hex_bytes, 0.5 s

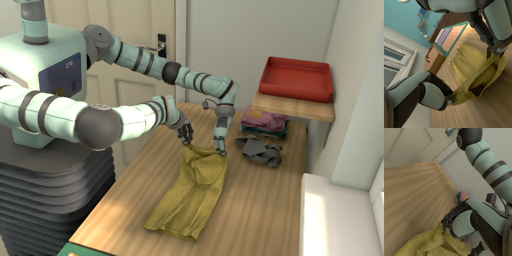R -7 600 900, 20 98 -3, 41 -6 91, 0, tips 10 38 102, 17 46 105, 3 44 104. L 113 604 852, 18 98 -8, 27 3 96, 0, tips 14 -35 103, 16 -49 105, 4 -46 105. Base. Camera 723, 1 52 86, 100 -2 0

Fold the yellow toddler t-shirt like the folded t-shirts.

7944C96C172482384DFFF8008008007F97F37F380080080081B4D66FC74878E802FFF800800800800800800800800800800800800
